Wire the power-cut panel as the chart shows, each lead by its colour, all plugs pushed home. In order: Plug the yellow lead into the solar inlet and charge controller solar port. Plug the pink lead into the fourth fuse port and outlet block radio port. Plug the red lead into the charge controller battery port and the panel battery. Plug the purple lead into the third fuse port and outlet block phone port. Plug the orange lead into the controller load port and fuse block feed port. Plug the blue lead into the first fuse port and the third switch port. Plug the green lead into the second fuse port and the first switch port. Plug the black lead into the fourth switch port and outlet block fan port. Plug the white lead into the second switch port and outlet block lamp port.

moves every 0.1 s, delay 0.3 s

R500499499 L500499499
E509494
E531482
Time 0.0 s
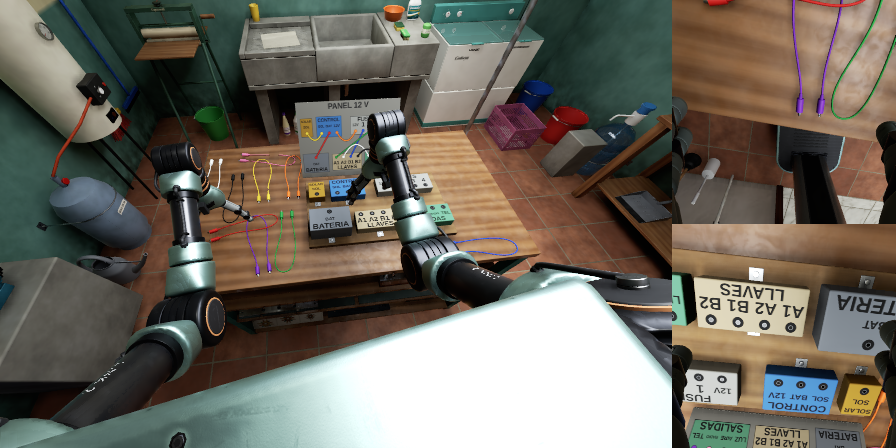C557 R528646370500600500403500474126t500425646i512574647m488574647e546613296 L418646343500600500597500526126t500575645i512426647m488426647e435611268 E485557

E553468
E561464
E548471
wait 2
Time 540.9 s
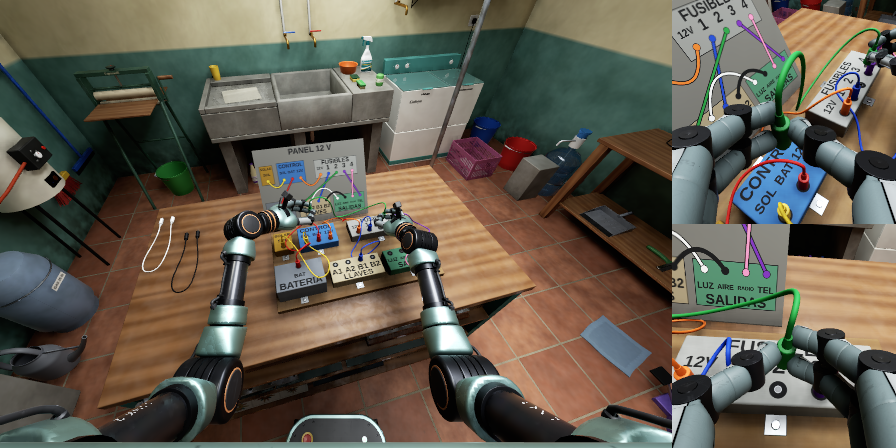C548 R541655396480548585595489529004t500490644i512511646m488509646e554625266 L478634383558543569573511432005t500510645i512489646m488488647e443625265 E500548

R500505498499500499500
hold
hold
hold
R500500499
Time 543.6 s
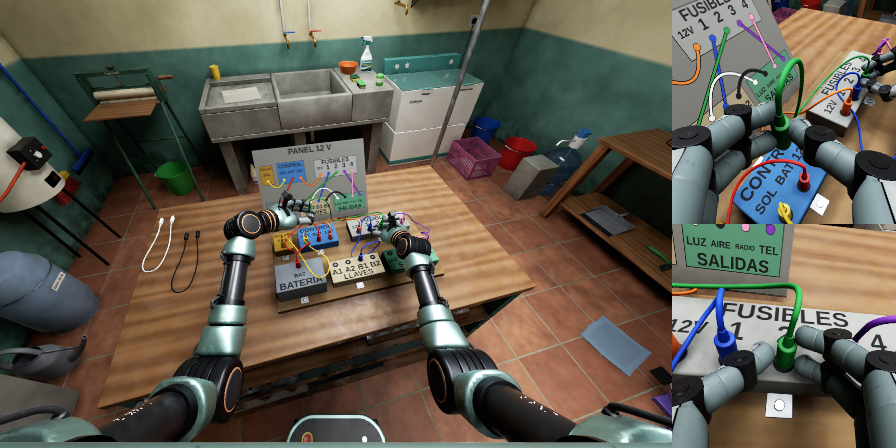C548 R541666395481552583595487530021t500480645i512518646m488518646e553624267 L478634383558544569573511432005t500510645i512489646m488488647e443625264 E500548

R507451472t500501500i500499500
R513446475501499501500 L500499499
R522449477t500497500i500503500m500504500
R531459471501496502500
R535471462501493503500
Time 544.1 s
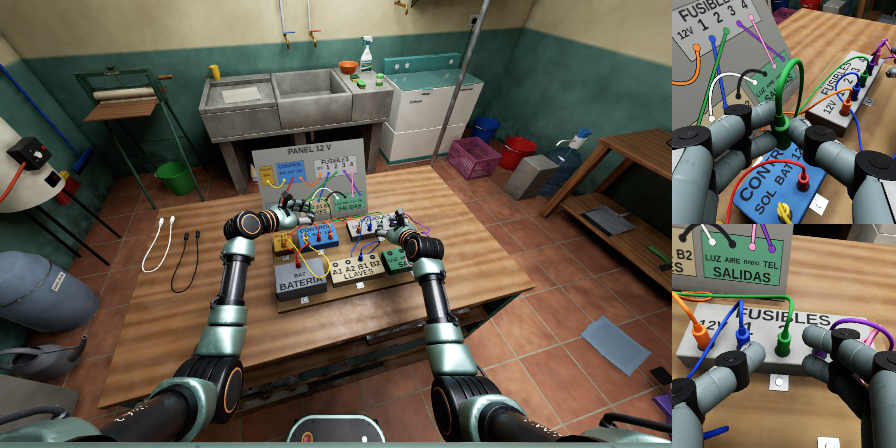C548 R544648383481552584595487530025t500478645i512521647m488520647e556629254 L478634383558543569572511432005t500510645i512489646m488488647e443625265 E500548

R529476451499489503500
R517479445497485503500t500499500i500501500
R503483442495483503500
R493486443493482503500
R489490453493484503500
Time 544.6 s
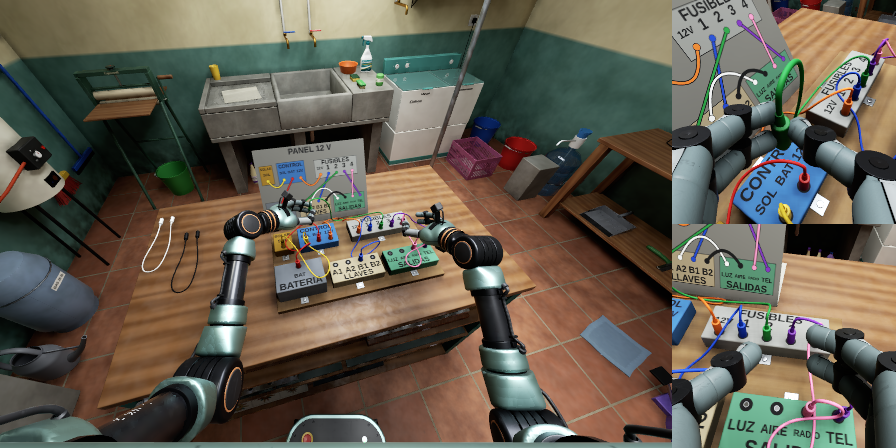C548 R557631363469551580591490541031t500475646i512523646m488524647e587626239 L478634383558543569572511432005t500510645i512489646m488488647e443625265 E500548

R490494467494489502500
R494497482496494501500
R498499494
hold
hold
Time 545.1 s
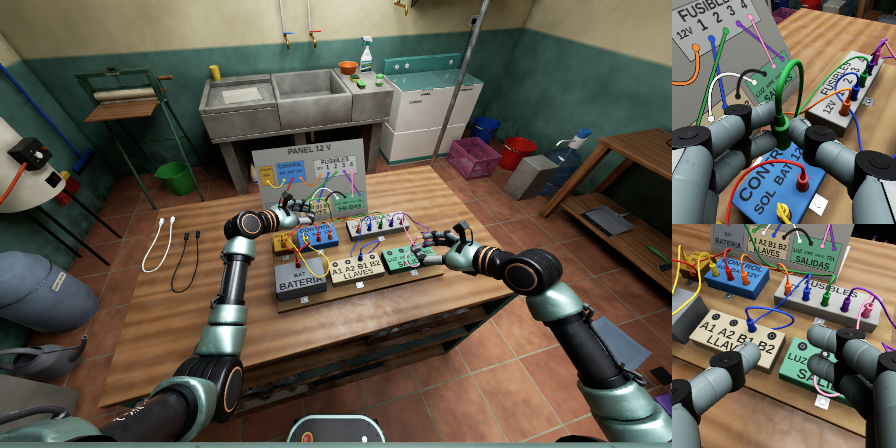C548 R554626340449557564578499563032t500475646i512524647m488524647e611612230 L478634383558544569572511432005t500510645i512489646m488488647e443625265 E500548

R499499498
B500497502
B499491506
B498484510
B497477515
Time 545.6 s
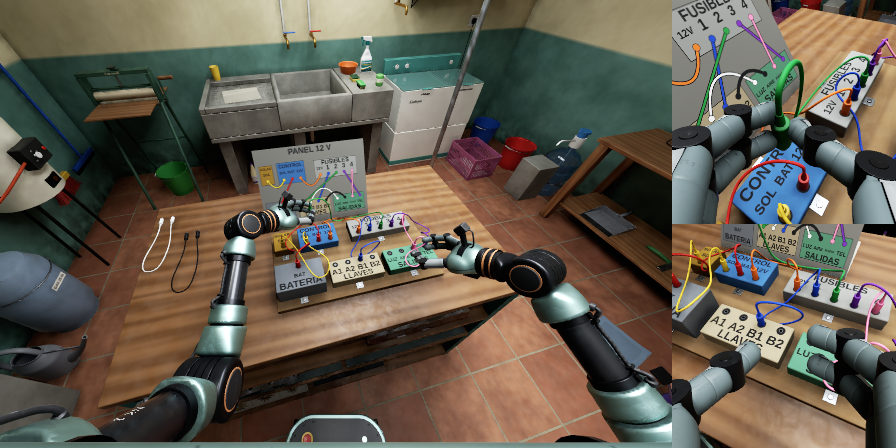C548 R554626339448557563577500563032t500475646i512524647m488524647e611612230 L478634383558543569573511432005t500510645i512489646m488488647e443625265 E500548

B496471519
B495464523
B495459526
R501499499 B495453531
B494448534
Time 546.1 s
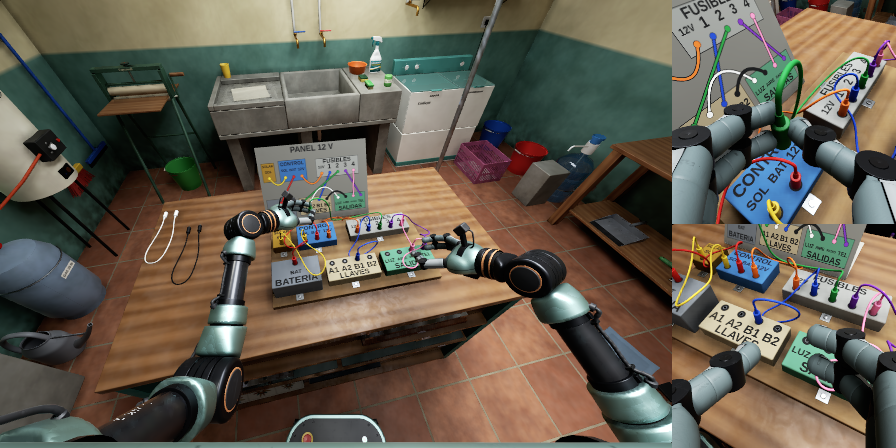C548 R554626339448557563577500563032t500475646i512524647m488524647e610612229 L478634383558543569572511432005t500510645i512489646m488488647e442625266 E500548

B493444537
B493440540
B493436542
B493431545
B493430546
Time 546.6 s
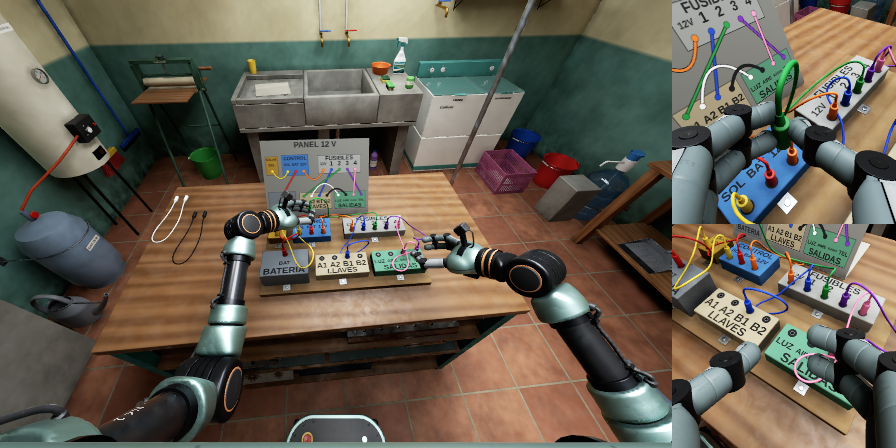C548 R554626339448557563577500563032t500475646i512524647m488524647e608612228 L478634383558544569572511432005t500510645i512489646m488488647e441625266 E500548

B493427548
B493427547
B493427547
B493427548
B493426549
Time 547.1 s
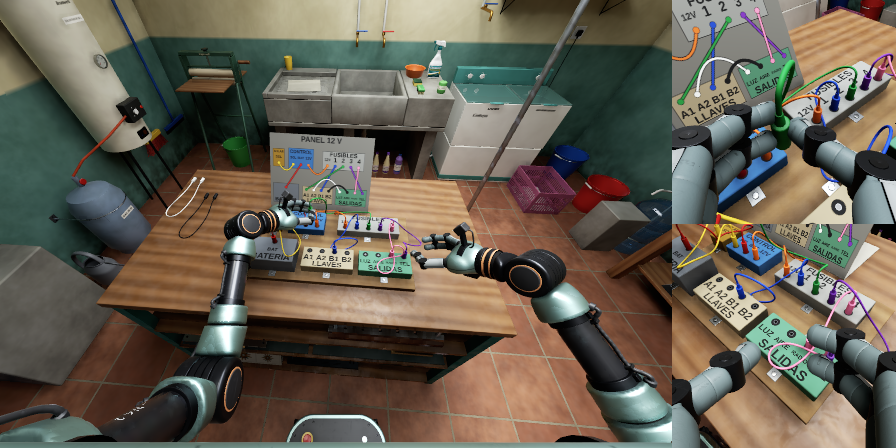C548 R554626339448557563577500563032t500475646i512524647m488524647e607612229 L478634383558544569572511432005t500510645i512489646m488488647e440625267 E500548

B493429546
B492431545
B493433544
B493438541
B494439540
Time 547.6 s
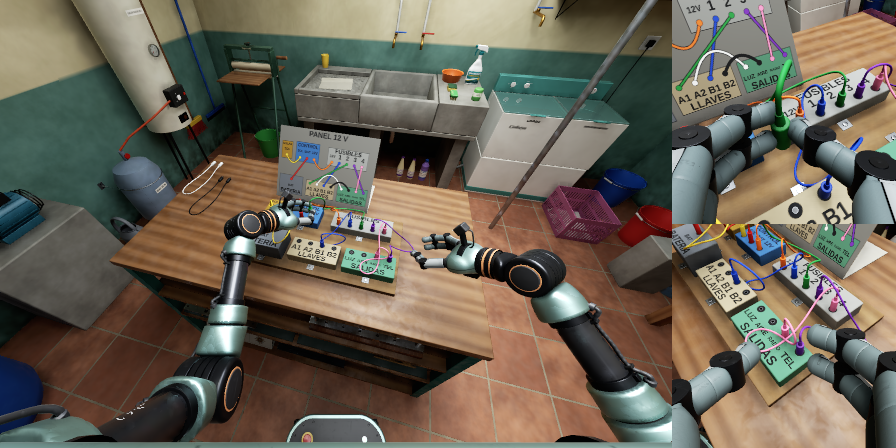C548 R554626339448557563577500563032t500475646i512524647m488524647e607612229 L478634383558544569572511432005t500510645i512489646m488488647e440625267 E500548

B494445536
B494451532
B494456529
B495461526
B496467522
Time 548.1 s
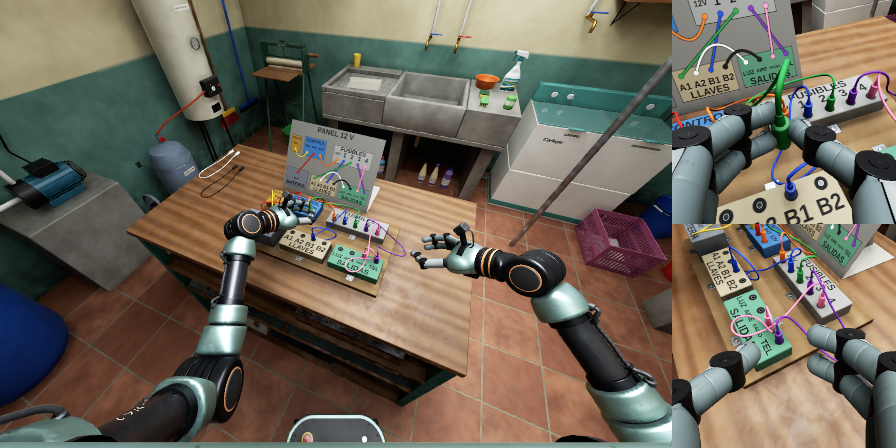C548 R553626339448557563577500563032t500475646i512524647m488524647e607612229 L478634383558544569572511432005t500510645i512489646m488488647e440625266 E500548

B497473517
B498481512
B498488508
B499494504
hold
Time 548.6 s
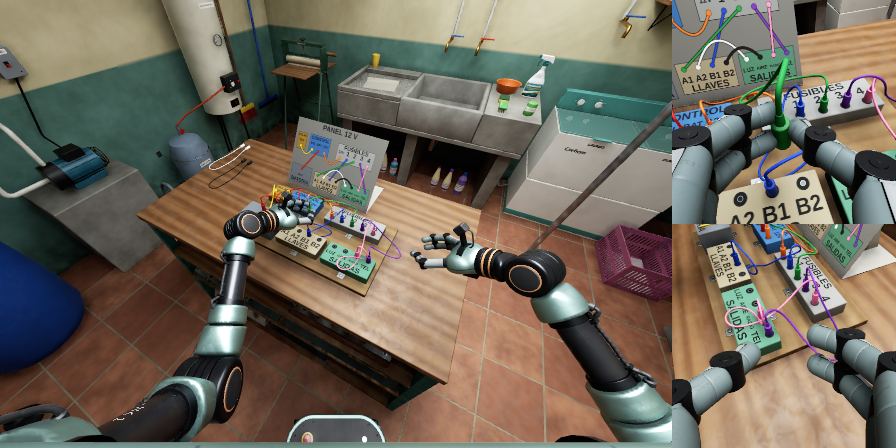C548 R553626339448557563577500563032t500475646i512524647m488524647e609612230 L478634383558544569572511432005t500510645i512489646m488488647e441625266 E500548

hold
hold
hold
hold
hold
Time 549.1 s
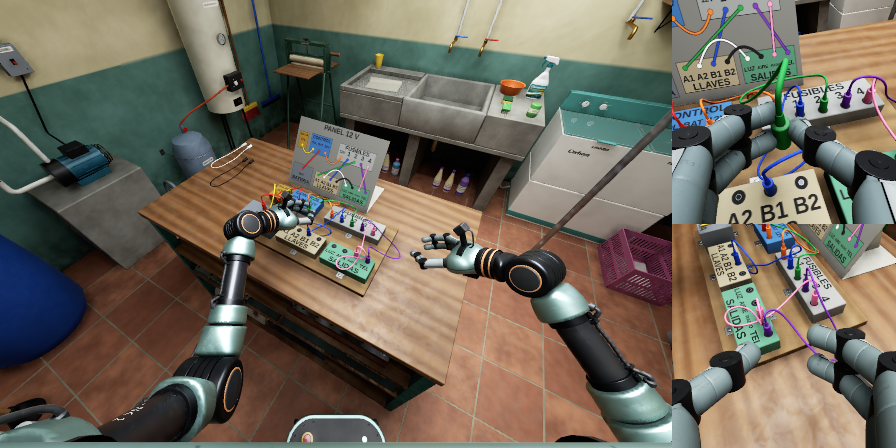C548 R554626339448557563577500563032t500475646i512524647m488524647e611612230 L478634383558543569573511432005t500510645i512489646m488488647e443625265 E500548

hold
L499499499
hold
hold
L494507511498494500500
